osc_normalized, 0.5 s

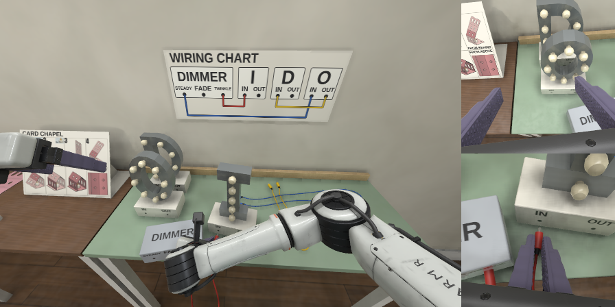R 443 66 36, 60 -12 -79, -19 -98 0, 11. L 441 380 349, 67 6 -74, 9 -100 0, 111. Base. Head 2 34. Camera 159 3 589, 83 3 -56, 3 -100 0

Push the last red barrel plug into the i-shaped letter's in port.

[0.075, -0.005, 0.010, -0.001, 0.014, 0.000, 1.00, 0.000, 0.000, 0.000, 0.000, 0.000, 0.000, -0.73, 0.000, 0.000, 0.000, 0.000, 0.000]
